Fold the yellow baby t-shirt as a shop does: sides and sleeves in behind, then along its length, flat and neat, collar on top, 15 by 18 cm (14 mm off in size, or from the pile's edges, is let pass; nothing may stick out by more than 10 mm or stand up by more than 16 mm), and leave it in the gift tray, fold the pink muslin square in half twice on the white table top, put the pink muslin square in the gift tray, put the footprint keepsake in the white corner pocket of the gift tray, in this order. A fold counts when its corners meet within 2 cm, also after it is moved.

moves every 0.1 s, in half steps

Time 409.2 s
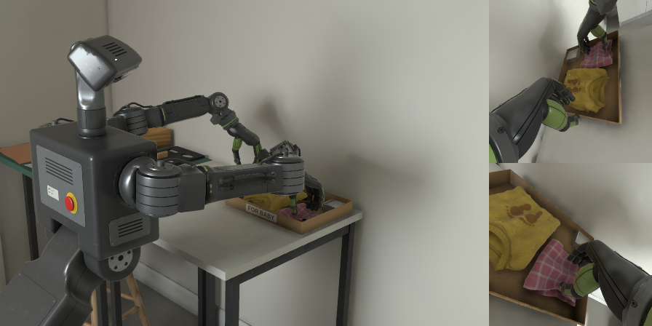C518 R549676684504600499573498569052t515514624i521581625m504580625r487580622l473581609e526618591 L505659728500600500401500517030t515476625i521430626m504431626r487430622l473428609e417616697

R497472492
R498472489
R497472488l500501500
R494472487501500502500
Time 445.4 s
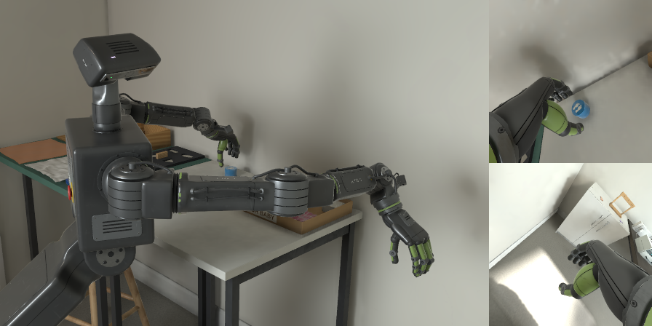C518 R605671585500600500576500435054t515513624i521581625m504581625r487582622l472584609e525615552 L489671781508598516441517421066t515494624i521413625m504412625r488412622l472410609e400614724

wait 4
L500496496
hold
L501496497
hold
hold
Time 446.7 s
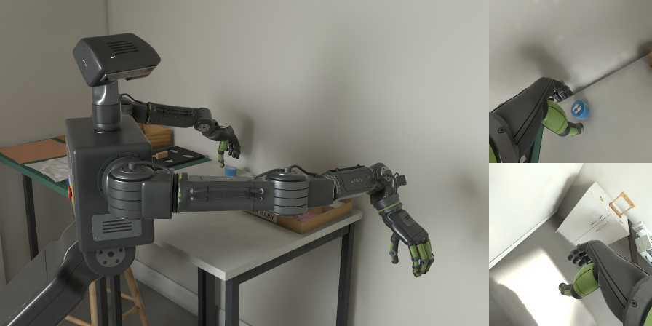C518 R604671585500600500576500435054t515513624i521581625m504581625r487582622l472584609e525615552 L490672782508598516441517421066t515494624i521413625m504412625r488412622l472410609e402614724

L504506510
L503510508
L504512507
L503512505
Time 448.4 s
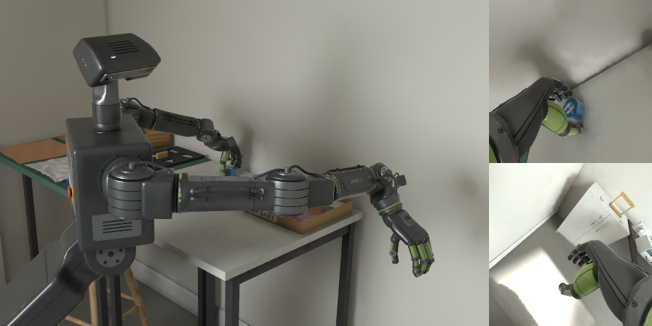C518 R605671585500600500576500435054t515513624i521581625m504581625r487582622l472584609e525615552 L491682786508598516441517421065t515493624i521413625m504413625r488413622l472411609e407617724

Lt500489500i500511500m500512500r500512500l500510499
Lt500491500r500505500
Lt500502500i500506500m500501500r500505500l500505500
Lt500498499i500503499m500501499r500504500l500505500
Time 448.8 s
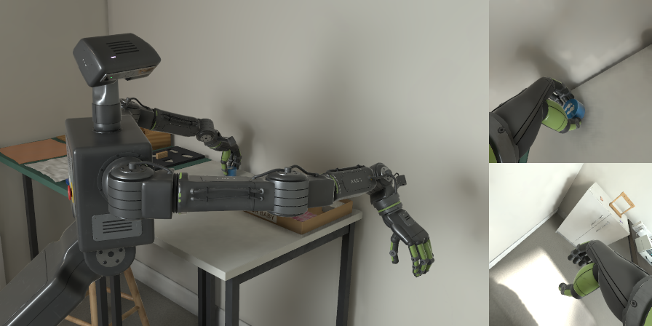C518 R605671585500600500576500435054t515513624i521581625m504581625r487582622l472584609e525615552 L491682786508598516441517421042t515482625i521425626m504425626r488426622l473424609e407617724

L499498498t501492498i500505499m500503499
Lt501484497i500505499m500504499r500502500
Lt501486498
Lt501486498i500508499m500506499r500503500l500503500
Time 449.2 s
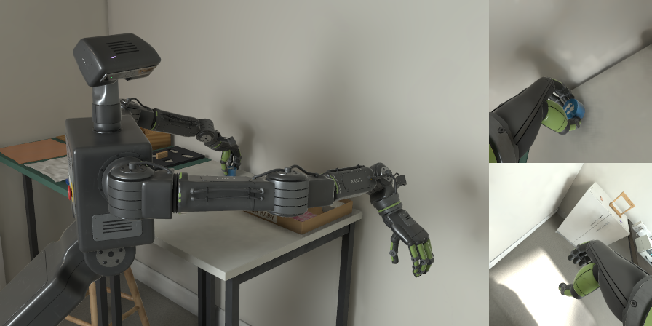C518 R605671585500600500576500435054t515513624i521581625m504581625r487582622l472584609e525615552 L491682786508598516441517421040t515481624i521426625m504425625r488430622l473428609e407617725

Li500509499
Lm500507499
Lt500486498
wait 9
L498492497
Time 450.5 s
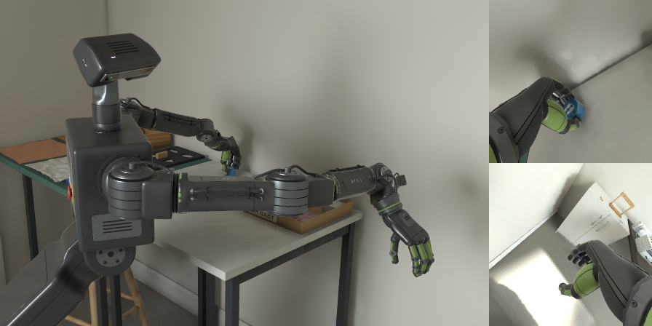C518 R605671585500600500576500435054t515513624i521581625m504581625r487582622l472584609e525615552 L491682786508598516441517421040t515481624i521427626m504426626r488433622l473431609e407617725

L498488497
L499482498
L499478498
L498474497
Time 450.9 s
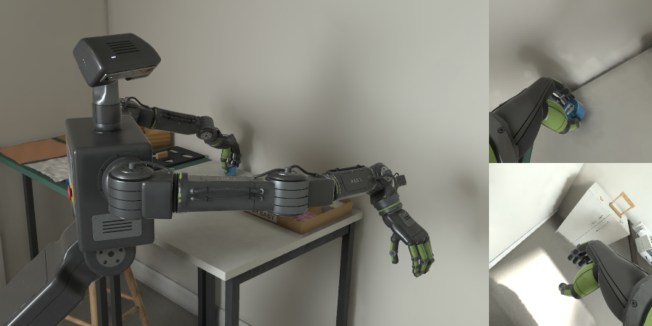C518 R605671585500600500576500435054t515513624i521581625m504581625r487582622l472584609e525615552 L491679786508598516441517421040t515482624i521427626m504426626r488433622l473431609e406616724

L500472496
L500474493
L501474490
L501476490
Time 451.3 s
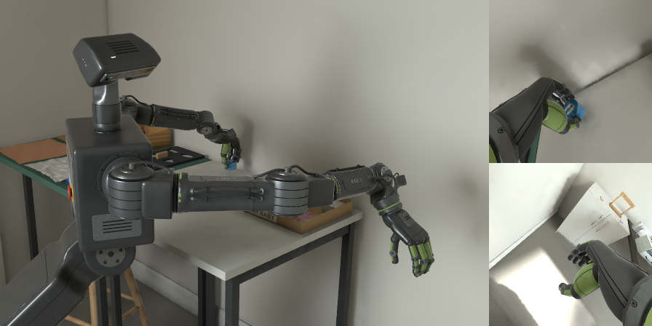C518 R605671585500600500576500435054t515513624i521581625m504581625r487582622l472584609e525615552 L491674785508598516441518421040t515482624i521427626m504426626r488433622l473431609e405615724

L499478491
L499482491
L500486493
L500490496
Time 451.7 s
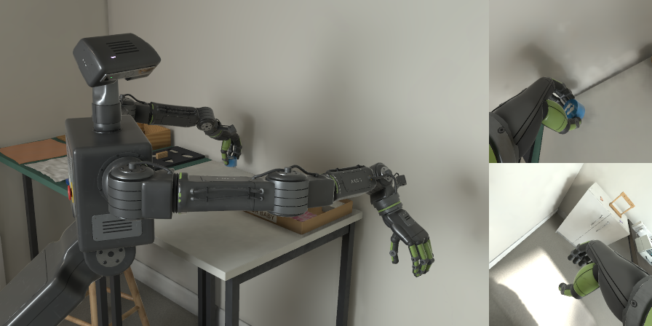C518 R605671585500600500576500435054t515513624i521581625m504581625r487582622l472584609e525615552 L491671783508598516441517421040t515482624i521427626m504426626r488433622l473431609e404615724

L500494496
hold
hold
L504494491
L508488483500502500500
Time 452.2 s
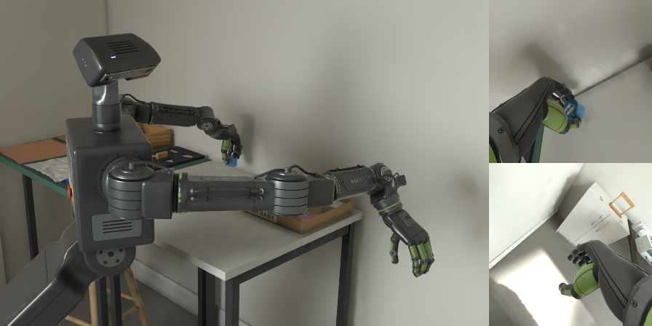C518 R605671585500600500576500435054t515513624i521581625m504581625r487582622l472584609e525615552 L491671783508598516441517421040t515482624i521427626m504426626r488433622l473431609e404614724

L514484477
L516484476500502500500
L518482472500504500500
L519482470
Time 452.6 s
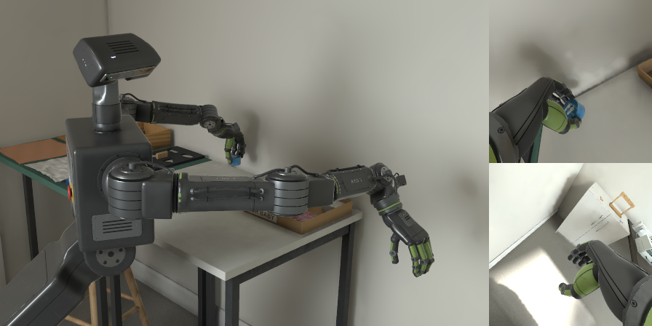C518 R605671585500600500576500435054t515513624i521581625m504581625r487582622l472584609e525615552 L495668778508598516439517422040t515482624i521427626m504426626r488433622l473431609e405614724

L522480467500502500500
Re499500503 L524480466500504500500e513490502
L526482463500504500500
L528484462500504500500
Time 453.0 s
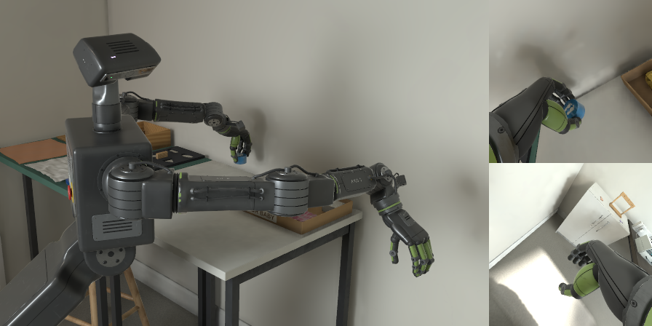C518 R605671585500600500576500435054t515513624i521581625m504581625r487582622l472584609e525615552 L501664771508598515438517424040t515482624i521427626m504426626r488433622l473431609e407613725

L531486459500504500500
L534488460500504500500
L537492458500506500500
L537494458500506500500
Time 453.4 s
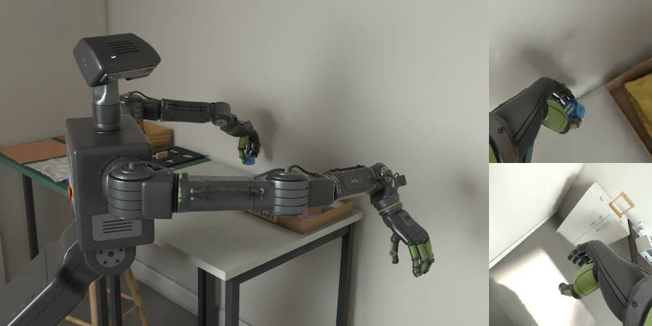C518 R605671585500600500576500435054t515513624i521581625m504581625r487582622l472584609e525615552 L508663762509598515435517426040t515482624i521427626m504426626r488433622l473431609e412613725

L538492455500506500500
L542492453500506500500
L543494452500506500500e538494497
Re499506503 L543494452500506500500e540492496
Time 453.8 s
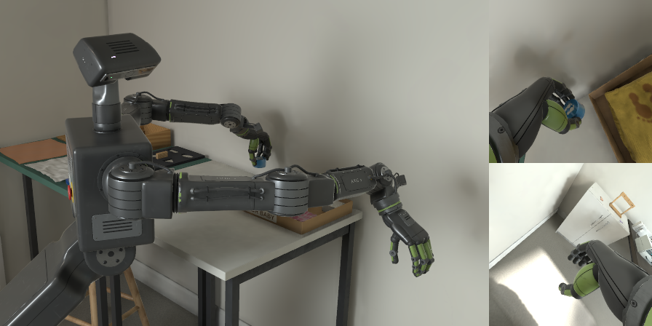C518 R605671585500600500576500435054t515513624i521581625m504581625r487582622l472584609e525615552 L518662753509599515432517429040t515482624i521427626m504426626r488433622l473431609e419612724

L545494451502506499500
L545496451502506499500
L545492451
L545494451500504500500
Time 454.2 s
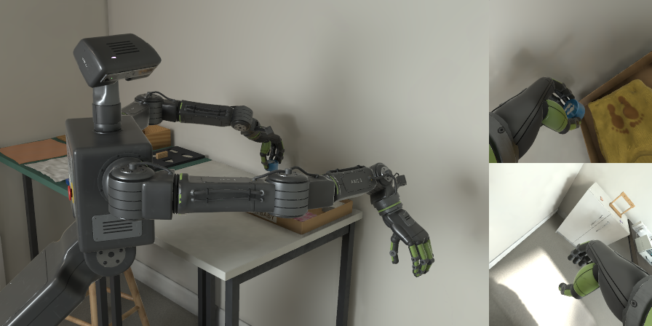C518 R605671585500600500576500435054t515513624i521581625m504581625r487582622l472584609e525616552 L528662743510598515429518432040t515482624i521427626m504426626r488433622l473431609e428612723

L547496450500506500500
L545496451500508500500i499508498m501507498
L545496451500506500500e548494482
L547496450500506500500
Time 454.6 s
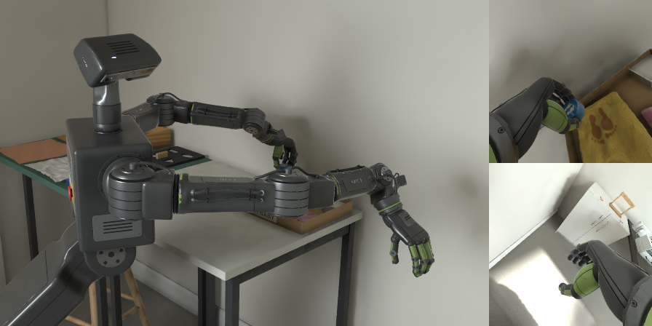C518 R605671585500600500576500435054t515513624i521581625m504581625r487582622l472584609e525616552 L537661733511598514426517435040t515482624i521427626m504426626r488433622l473431609e438612720

L548496452499506498500
L546498453499506498500
L546500453502504499500
L547500454502504499500
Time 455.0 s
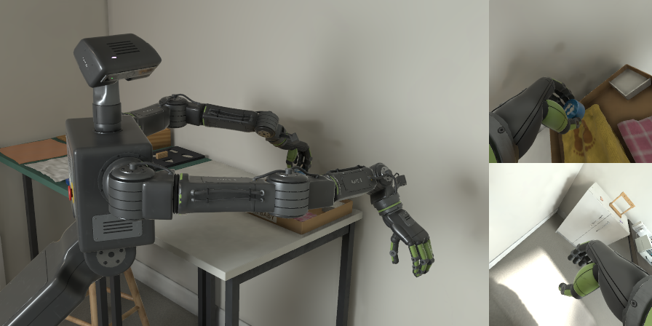C518 R605671585500600500576500435054t515513624i521581625m504581625r487582622l472584609e525616552 L549662722511598513423517438040t515482625i521428625m504426625r488433622l473431609e448612715

L545500455500506500500
L543500459500506500500
L541502460e545500470
L538504462502504499500e542498469
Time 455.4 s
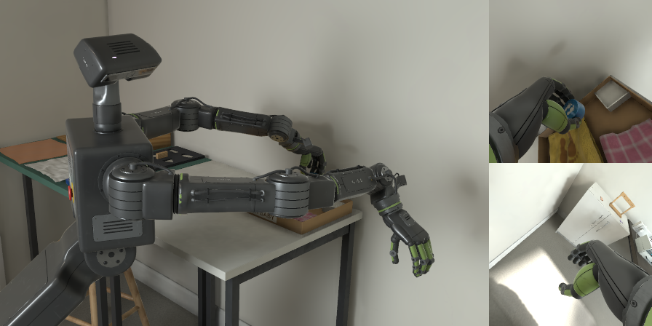C518 R605671585500600500576500435054t515513624i521581625m504581625r487582622l472584609e525616552 L558663714512598513421517441040t515482625i521428625m504426625r488433622l473431609e458613709

L537502465502506499500
L535504469500504500500
L531504471500504500500
L529504475
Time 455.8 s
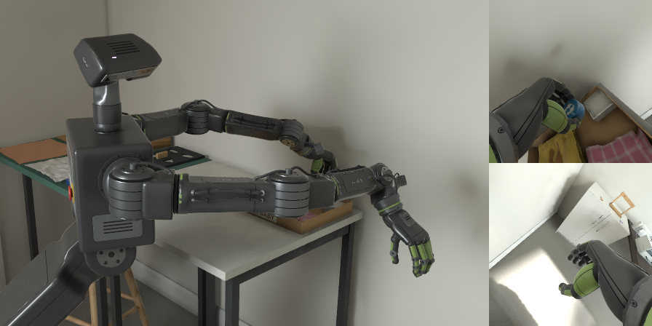C518 R605671585500600500576500435054t515513624i521581625m504581625r487582622l472584609e525616552 L567664706512598513419517444040t515482625i521428625m504426625r488433622l473431609e465613703

L527506479
L523510481499502498500
L521514485
L519516488500502500500
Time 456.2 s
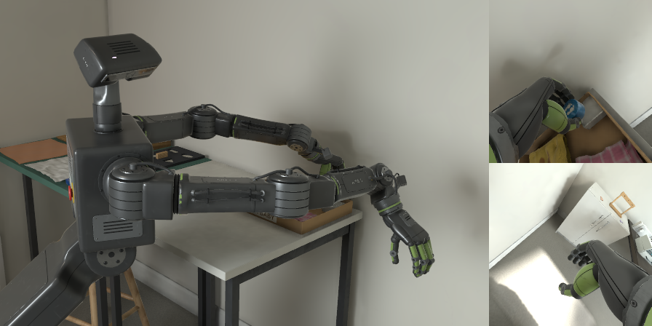C518 R605671585500600500576500435054t515513624i521581625m504581625r487582622l472584609e525616552 L573667702513598512418517445040t515482625i521428625m504426625r488433622l473431609e470615697

L517514489502502499500
L514512492502502499500
L506506494
hold
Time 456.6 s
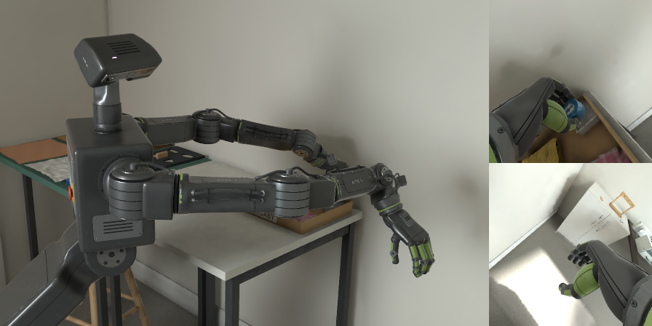C518 R605671585500600500576500435054t515513624i521581625m504581625r487582622l472584609e525616552 L576670701513598513418517446040t515482625i521428625m504426625r488433622l473431609e473617693

hold
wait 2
L497498499
L496498500
hold
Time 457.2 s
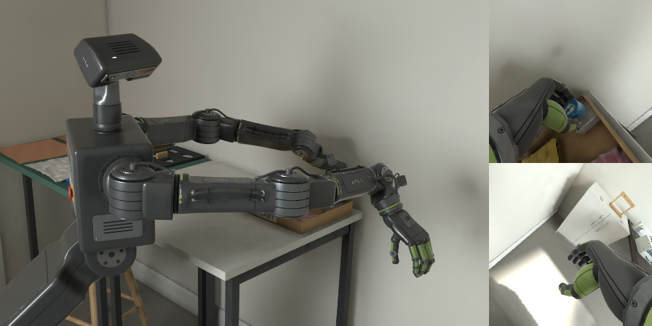C518 R605671585500600500576500435054t515513624i521581625m504581625r487582622l472584609e525616552 L576670701513598513418518446040t515482625i521428625m504426625r488433622l473431609e473617694

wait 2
L497498499
L499500498
L500504500
L500504500
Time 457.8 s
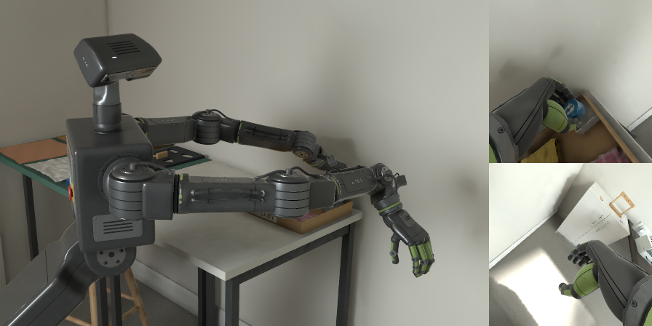C518 R605671585500600500576500435054t515513624i521581625m504581625r487582622l472584609e525616552 L576671701513598513418518446040t515482625i521428625m504426625r488433622l473431609e473618693

L500504500
L499506498
L499508498
L497508499
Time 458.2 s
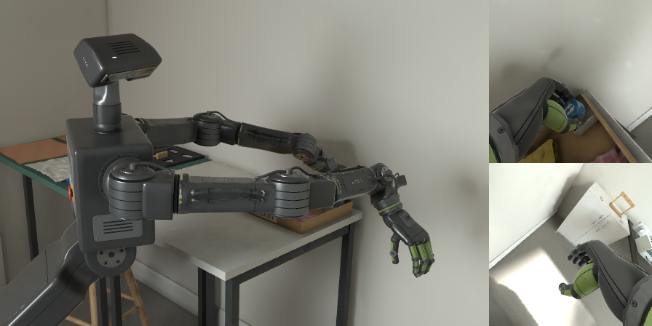C518 R605671585500600500576500435054t515513624i521581625m504581625r487582622l472584609e525616552 L577673701513598513418518446040t515482625i521428625m504426625r488433622l473431609e474619693

L497506499
L497506499
L497506499
L497504499
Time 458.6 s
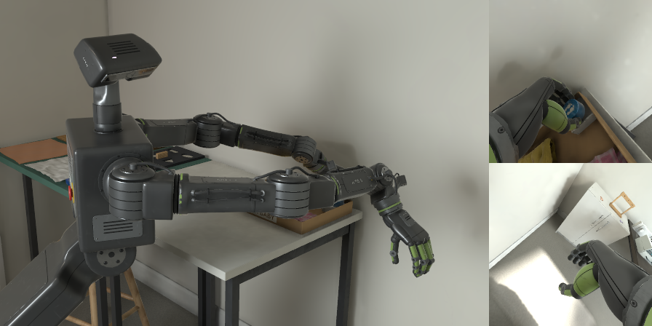C518 R605671585500600500576500435054t515513624i521581625m504581625r487582622l472584609e525616552 L577675701513598513418518446040t515482625i521428625m504426625r488433622l473431609e474620692

L497502499
L497502499
L497502499
hold
hold
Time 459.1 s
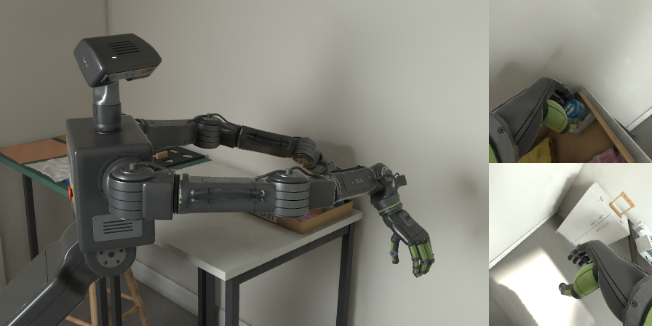C518 R605671585500600500576500435054t515513624i521581625m504581625r487582622l472584609e525616552 L577676701513598513418518446040t515482625i521427625m504426625r488433622l473431609e474621692

L497498499t501493499i499504499m500503499
L497496499t500501500i500501500m500501500
Lt500502500i500498500m500498500r500498500l500498500
Lt500504500i500496500m500496500r500495500l500495500
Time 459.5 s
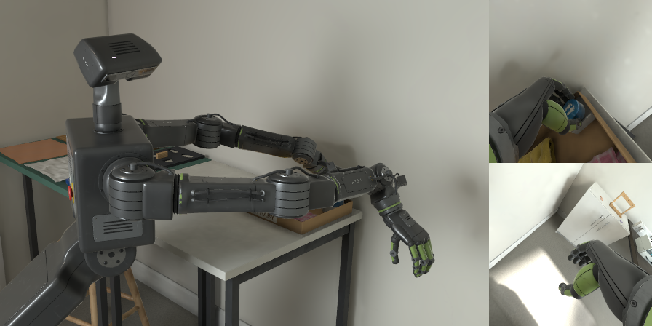C518 R605671585500600500576500435054t515513624i521581625m504581625r487582622l472584609e525616552 L577676701513598513418518446044t515484625i521426625m504425626r488432622l473430609e474621692

Lt500504500i500493500m500494500r500489500l500488500
Li500495500r500489500l500489500
L497494499t500501500
L497492499t500499500
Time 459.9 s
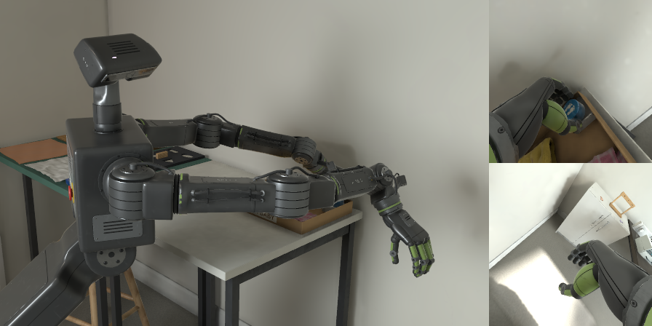C518 R605671585500600500576500435054t515513624i521581625m504581625r487582622l472584609e525616552 L576676701513598513418518446052t515487625i521420625m504420626r488421622l473418609e474621692

L499492498
L499492498
L497490499
L497488499
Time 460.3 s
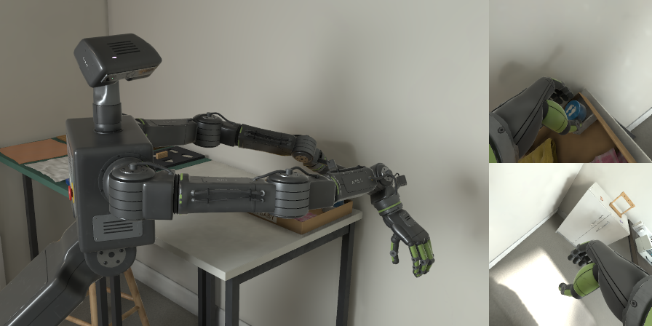C518 R605671585500600500576500435054t515513624i521581625m504581625r487582622l472584609e525616552 L577674701513598513418518446051t515486625i521420625m504420626r488420622l473418609e474620692

L497488499
L497488499
L497486499
L497484499
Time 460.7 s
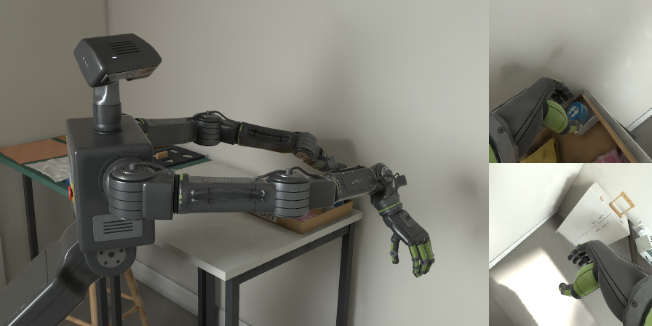C518 R605671585500600500576500435054t515513624i521581625m504581625r487582622l472584609e525616552 L577672701513598513418518446051t515486625i521420625m504420626r488420622l473418609e474619693

L497482499e505486497
L497480499
L497478499
L496480498
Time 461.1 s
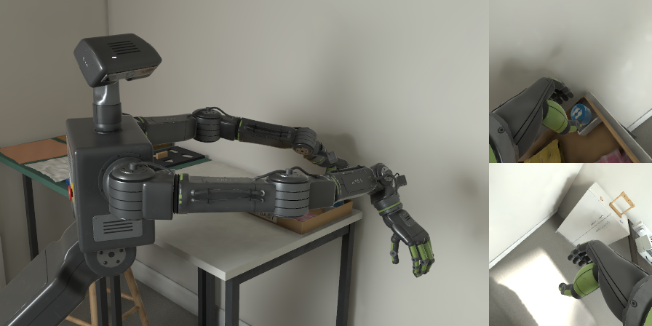C518 R605671585500600500576500435054t515513624i521581625m504581625r487582622l472584609e525616552 L577669701513598513418518446051t515486625i521420625m504420626r488420622l473418609e474616693

L494476499498502501500
L491476501498504501500
L480476503498506501500
L468478506497508502500
